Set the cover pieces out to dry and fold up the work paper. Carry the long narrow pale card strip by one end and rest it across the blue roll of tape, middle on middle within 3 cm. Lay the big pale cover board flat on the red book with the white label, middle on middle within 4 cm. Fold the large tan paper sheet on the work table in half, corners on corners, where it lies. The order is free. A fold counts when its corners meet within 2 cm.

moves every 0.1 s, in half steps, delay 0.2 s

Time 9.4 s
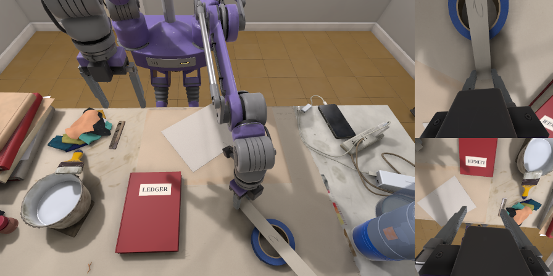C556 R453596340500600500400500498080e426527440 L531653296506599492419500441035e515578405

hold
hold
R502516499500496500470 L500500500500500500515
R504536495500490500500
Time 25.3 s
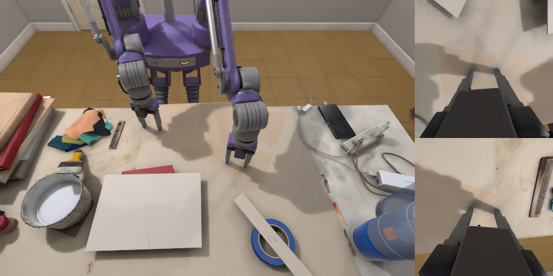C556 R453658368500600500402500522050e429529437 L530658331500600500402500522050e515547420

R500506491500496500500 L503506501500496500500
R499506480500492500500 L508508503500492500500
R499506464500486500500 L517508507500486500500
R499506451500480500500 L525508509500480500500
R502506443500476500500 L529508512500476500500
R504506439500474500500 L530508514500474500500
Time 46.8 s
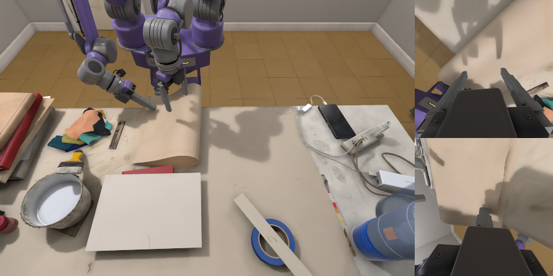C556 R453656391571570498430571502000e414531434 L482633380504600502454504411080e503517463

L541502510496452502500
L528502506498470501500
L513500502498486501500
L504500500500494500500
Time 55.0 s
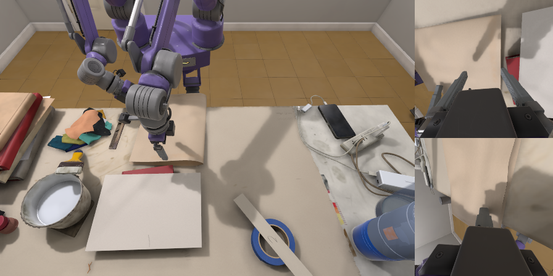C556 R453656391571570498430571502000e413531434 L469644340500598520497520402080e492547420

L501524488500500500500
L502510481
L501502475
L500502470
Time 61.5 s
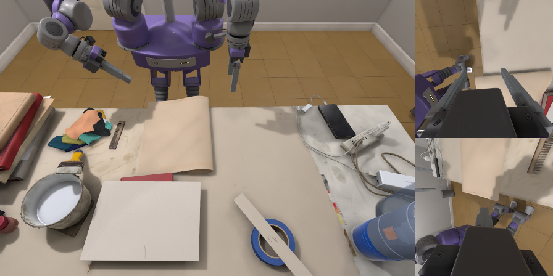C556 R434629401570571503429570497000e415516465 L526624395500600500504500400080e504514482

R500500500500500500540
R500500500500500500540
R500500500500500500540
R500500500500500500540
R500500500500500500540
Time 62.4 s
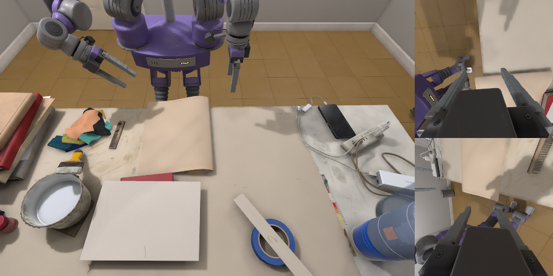C556 R434628401570571503429570497075e415516465 L526624395500600500504500400080e504514482

hold
hold
hold
hold
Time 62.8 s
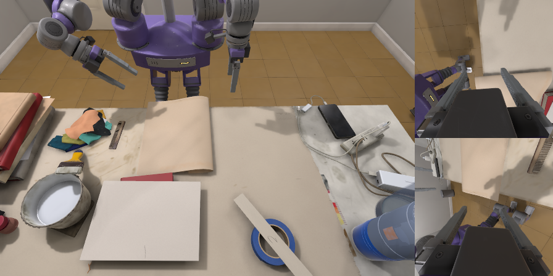C556 R434628401570571503429570497080e415516465 L526624395500600500504500400080e504514482

hold
hold
hold
hold
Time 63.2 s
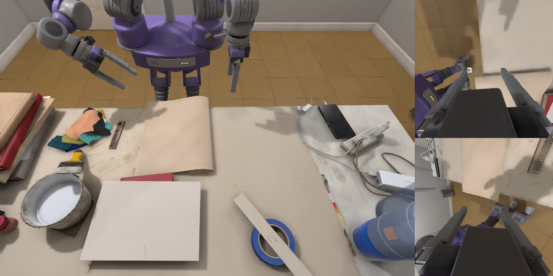C556 R434628401570571503429570497080e415516465 L526624395500600500504500400080e504514482

done
